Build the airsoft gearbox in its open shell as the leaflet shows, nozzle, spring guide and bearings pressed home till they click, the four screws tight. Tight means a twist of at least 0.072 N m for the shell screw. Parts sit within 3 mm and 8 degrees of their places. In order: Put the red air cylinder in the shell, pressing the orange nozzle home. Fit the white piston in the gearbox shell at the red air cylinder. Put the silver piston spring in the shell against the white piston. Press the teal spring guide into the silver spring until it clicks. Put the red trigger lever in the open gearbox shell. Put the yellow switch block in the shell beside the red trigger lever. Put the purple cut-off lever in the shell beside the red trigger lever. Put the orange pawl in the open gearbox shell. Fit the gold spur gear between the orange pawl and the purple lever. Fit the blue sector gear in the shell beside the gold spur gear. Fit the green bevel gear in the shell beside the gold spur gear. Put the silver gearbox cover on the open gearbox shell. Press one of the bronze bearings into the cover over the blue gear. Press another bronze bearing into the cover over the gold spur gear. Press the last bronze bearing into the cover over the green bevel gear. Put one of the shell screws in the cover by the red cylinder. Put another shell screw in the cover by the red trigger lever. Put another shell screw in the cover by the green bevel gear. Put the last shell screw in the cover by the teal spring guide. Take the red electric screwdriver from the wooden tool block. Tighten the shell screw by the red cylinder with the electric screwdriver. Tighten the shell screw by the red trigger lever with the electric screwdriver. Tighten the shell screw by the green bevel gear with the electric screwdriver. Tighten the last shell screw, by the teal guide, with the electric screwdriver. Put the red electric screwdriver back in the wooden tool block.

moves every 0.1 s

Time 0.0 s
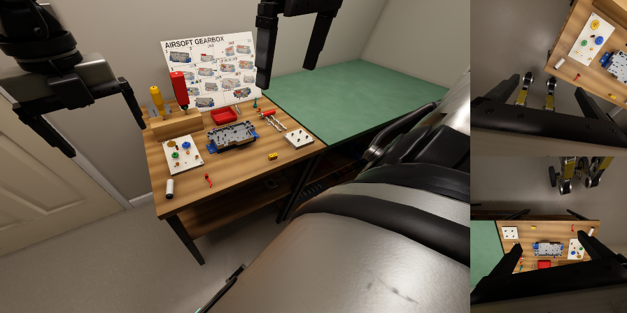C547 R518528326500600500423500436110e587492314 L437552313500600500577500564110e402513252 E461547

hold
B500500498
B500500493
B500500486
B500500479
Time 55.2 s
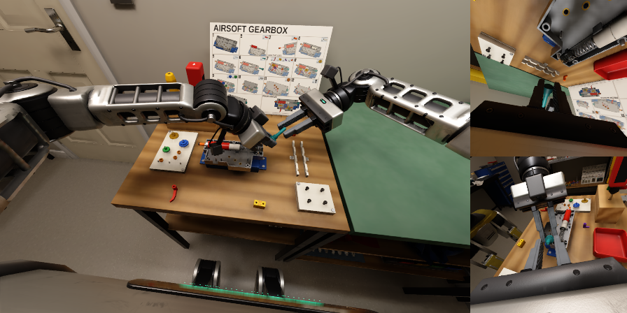C552 R527577336414543471468500595022e601546286 L521584334566572523468500595018e414543310 E506552

hold
hold
R504498501
R512494504
R519491507
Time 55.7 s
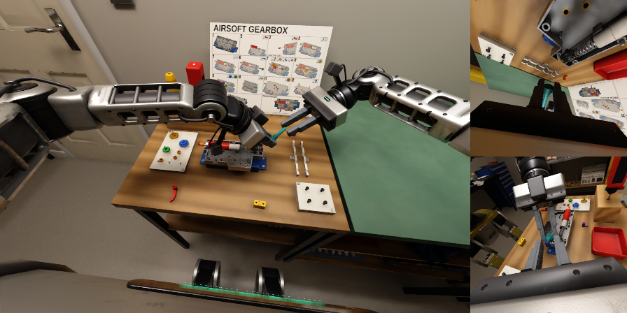C552 R530575337414543471468500595022e602545285 L521584334566572523468500595018e414543310 E506552

R521490507
R516492505
hold
hold
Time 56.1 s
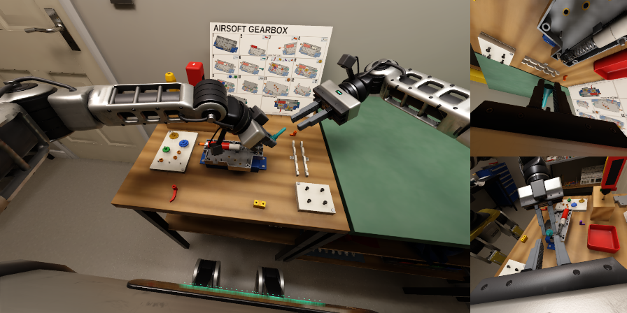C552 R535573339414542471468500595022e602544285 L521584334566572523468500595018e414543310 E506552

R500500500
hold
R505502498501500496500 L500498500496496500500
R514506494504500489500 L500495500490488501500
R526511489507500480500 L501493500483480502500
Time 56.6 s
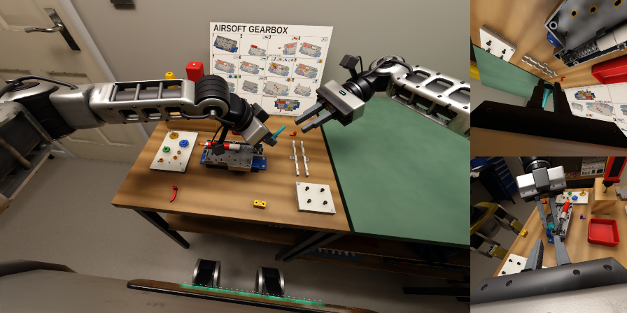C552 R539575337419553473468500595022e604542284 L521583334563574523457509590018e415543311 E506552

R537515484510500471500 L503494500479474502500
R544518481511500465500 L504496501478470502500
R547517481512500463500e521474476 L504498502478468503500e521496507
R548516481512500463500e518477476 L505499502478468503500e523494507
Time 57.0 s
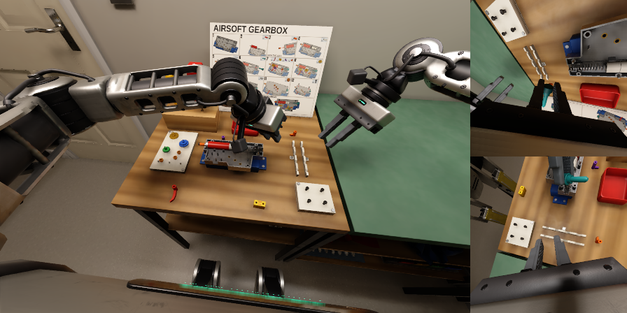C552 R558582329456588485468500595022e614532274 L523582335550584522423531556018e423542314 E506552

R549514482512500464500 L506500501479468503500e523496506
R544512484510499467500 L506502500480467503500e524498505
R535509488508499474500 L505503501482466503500
R522505492505500484500 L505503502484465503500
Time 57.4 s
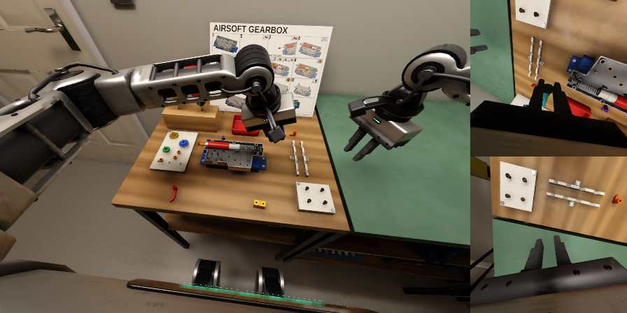C552 R575586323497600499467500595022e619527266 L525583335537591518407537504018e433541316 E506552

R510502497502500493500 L505504501485464503500
L505504501486464504500
L505505501487464504500
R499500500500500500500 L505505501488464505500
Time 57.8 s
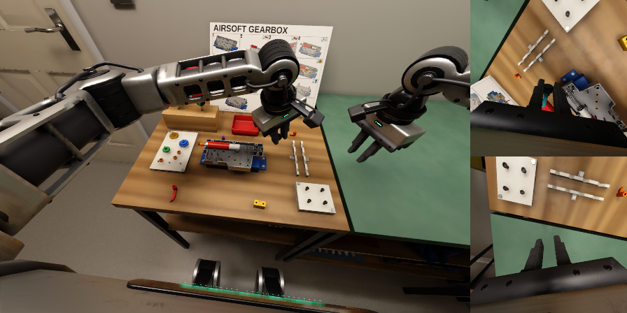C552 R576586323500600500467500595022e619527265 L527584335523596515418527449018e443541316 E506552

L504506500489463505500
L504506500490463506500
R500500500 L504508500491463506500
L505513500491463506500
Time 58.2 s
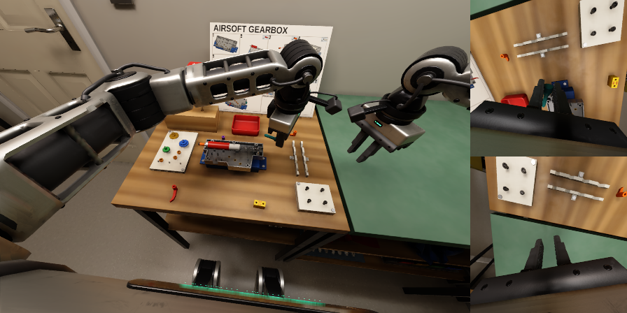C552 R576586323500600500467500595022e619527266 L529588336508599508456511411018e454541315 E506552

L504519499491464506500
L503522499493471505500
L502523500496483503500
L501518500498493501500
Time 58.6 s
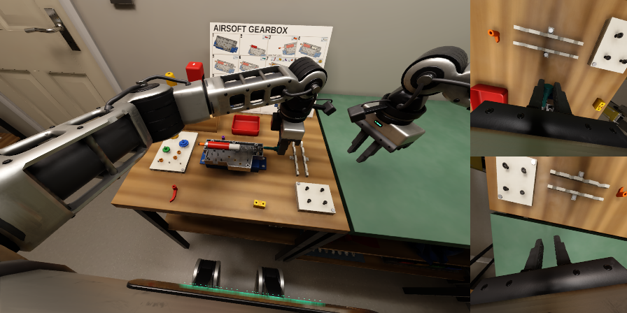C552 R576586323500600500467500595022e619527265 L530597335500600500489500401018e462545313 E506552

hold
hold
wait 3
L500500500
hold
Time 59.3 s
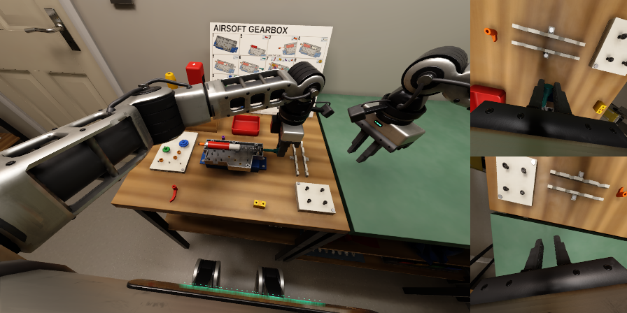C552 R576586323500600500468500595022e619527265 L530598335500600500490500401018e462546312 E506552

L500500500500499500500
hold
hold
L498500500
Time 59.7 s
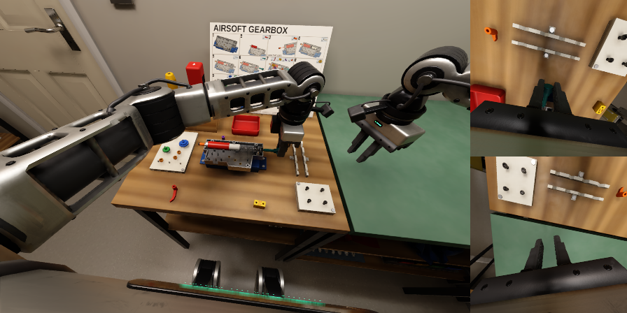C552 R576586323500600500468500595022e619527265 L530598335500600500491500400018e462546312 E506552

L496500501
L495500501
L495500501
L495500501
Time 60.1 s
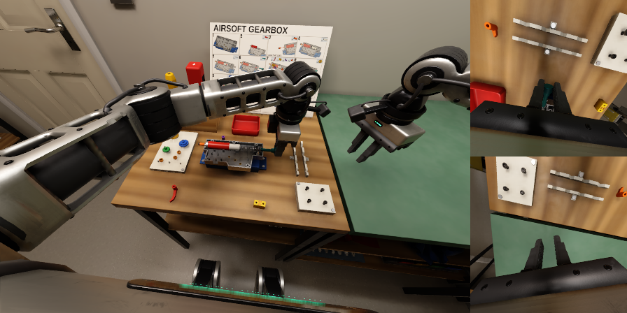C552 R576586323500600500467500595022e619527265 L528598336500600500491500400018e460546313 E506552

L494500501
L492500500
L491500501
L491500501
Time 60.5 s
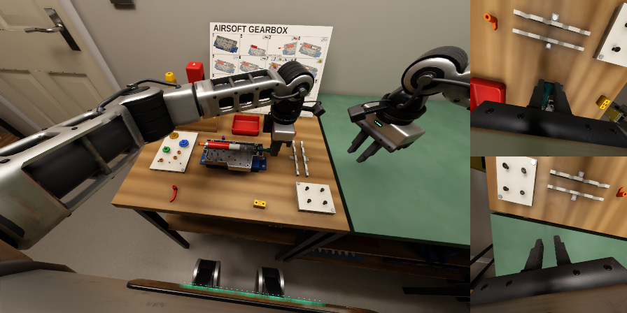C552 R576586323500600500468500595022e619527265 L525598336500600500491500400018e457546314 E506552

L490500501
L491500501
L493500501
L495500500
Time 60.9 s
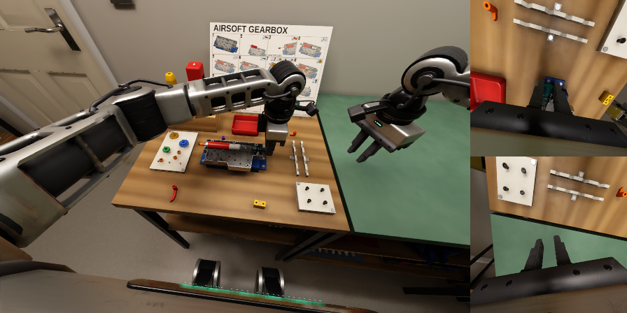C552 R576586323500600500467500595022e619527265 L522598336500600500491500400018e453547314 E506552

L495500500
L494500501
L494501501
L492501501500500501500
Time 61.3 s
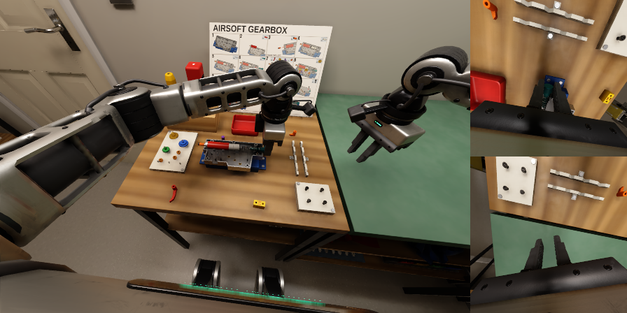C552 R576587323500600500467500595022e619527265 L520598336502600500490500401018e451547314 E506552

L490501502
hold
hold
L491501501
